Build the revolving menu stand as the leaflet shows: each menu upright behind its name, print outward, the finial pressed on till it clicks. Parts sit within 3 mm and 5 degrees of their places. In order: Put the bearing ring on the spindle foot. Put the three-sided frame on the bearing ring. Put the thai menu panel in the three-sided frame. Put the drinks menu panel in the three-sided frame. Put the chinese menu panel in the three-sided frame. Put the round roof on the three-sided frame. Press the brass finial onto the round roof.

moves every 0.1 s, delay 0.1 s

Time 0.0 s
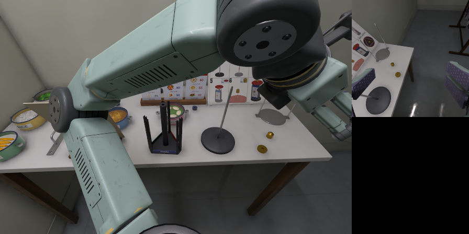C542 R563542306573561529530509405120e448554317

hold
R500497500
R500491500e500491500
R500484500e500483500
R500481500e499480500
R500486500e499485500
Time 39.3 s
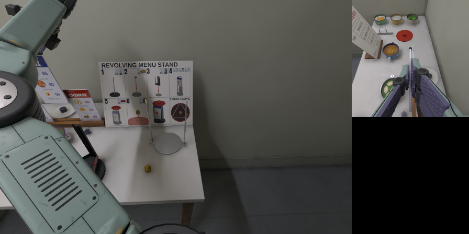C542 R377549381424565503503500600002e435538295

R513447485500503501500e508482494
R513447486499503501500e511483497
R513449487499503500500e514485500
R511458489500503500500e512488502
R507469491e508494503
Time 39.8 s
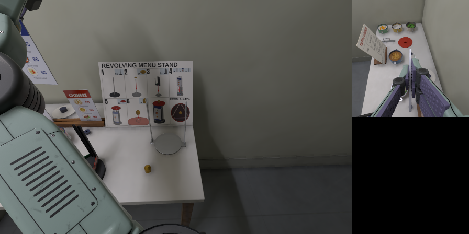C542 R383522374425566507509500600002e440529293

R504482495500501501500e505497503
Re502499502
R500500500
hold
B499500500
B491501500
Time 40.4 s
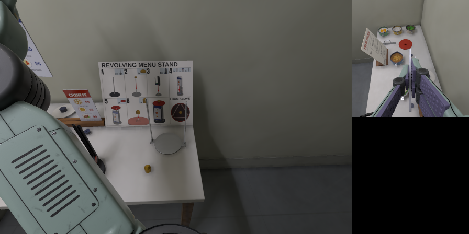C542 R385515372424565508511500599002e442526293

B476502500
B460503500
B450503500
B448503500
B453503499
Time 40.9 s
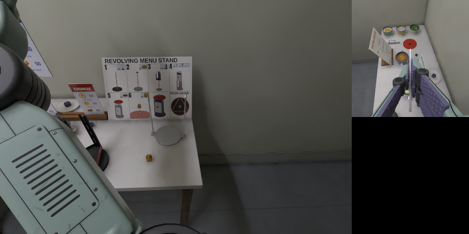C542 R385515372424565508510500599002e442527294

B465503499
B481502500
hold
hold
hold
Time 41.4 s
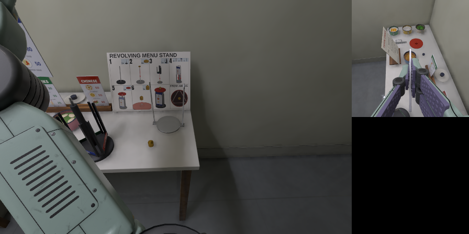C542 R385515372424565508511500599002e442527294

hold
hold
hold
R501506491500503500500
R503513479500506500500
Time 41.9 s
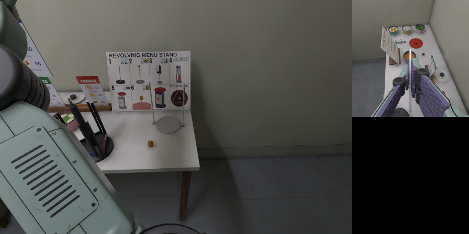C542 R385515372424565508511500599002e442526293

R503519467500509499500
R506524461500512499500
R512525460499513499500e463526444
R518523461499512499500e471527453
R528520467499508498500
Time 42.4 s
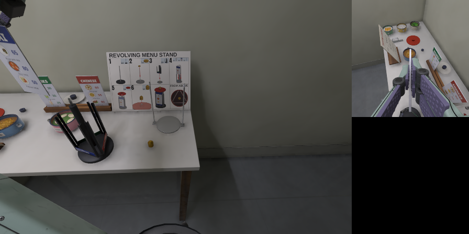C542 R388525357426564522528500596002e423534268

R537517473
R544513481
R544511486
R535513491e501497497
R523516494e500499496
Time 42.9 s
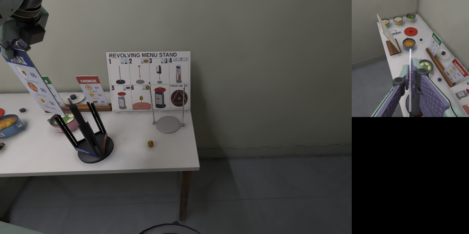C542 R406533344429565527535500594002e418539257

R510512497e500500497
hold
hold
hold
hold
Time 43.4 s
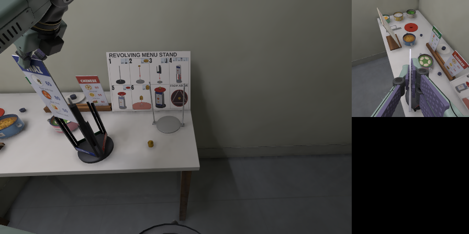C542 R412537342429565526534500594002e418539255

hold
hold
R500500501
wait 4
R500502499
R500505498
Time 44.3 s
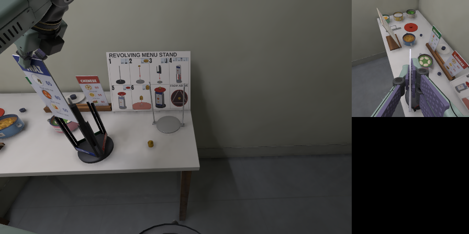C542 R412538342429565526534500594002e418539256

R500506498
R500505500
R500505500e500499497
R500505500e501496495
Re501497495
